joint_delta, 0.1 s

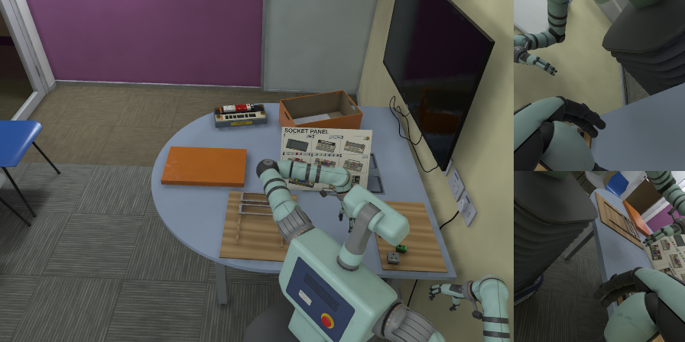R joints 34 58 -4 124 140 -117 -6, 383 -222 130, 0 0 -100, -17 98 0, 56, tips 13 5 104, 20 74 105, 5 73 105. L joints 49 85 -35 125 140 -78 -33, 384 219 131, 0 0 -100, 17 99 0, 54, tips 13 -6 104, 20 -73 105, 5 -72 105. Torso joints 162. Base. Camera -586 -365 1419, 47 56 -68, 77 -63 2

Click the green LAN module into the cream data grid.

R522488477492489501505501t500500500i500500500m501499500 L499501501501500501499499t500500500i500500500m500500500
